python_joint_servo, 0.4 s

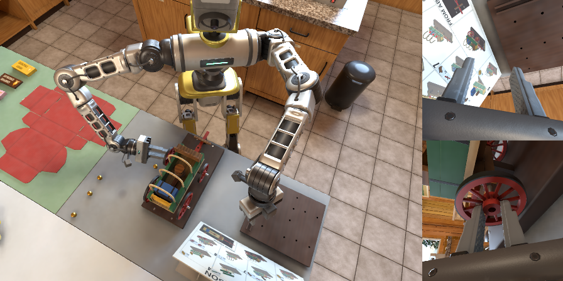R joints 23 83 -79 105 9 51 -88, 290 -231 57, 29 94 -17, 42 -28 -86, 21. L joints 109 0 -118 47 -71 78 -115, 616 56 236, 24 10 -97, -38 92 0, 46. Torso joints 383. Base. Camera 725 -123 953, -47 9 -88, 14 99 2
right.servo_j([0.395, 1.454, -1.371, 1.837, 0.157, 0.886, -1.538])
right.gripper.move(0.021)
left.servo_j([1.899, 0.007, -2.060, 0.816, -1.238, 1.353, -2.013])
left.gripper.move(0.046)
torso.move(0.383)
base.move(0.000, 0.000, 0.000)

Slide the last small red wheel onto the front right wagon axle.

right.servo_j([0.405, 1.436, -1.364, 1.846, 0.149, 0.856, -1.522])
right.gripper.move(0.011)
left.servo_j([1.899, 0.007, -2.060, 0.817, -1.238, 1.353, -2.013])
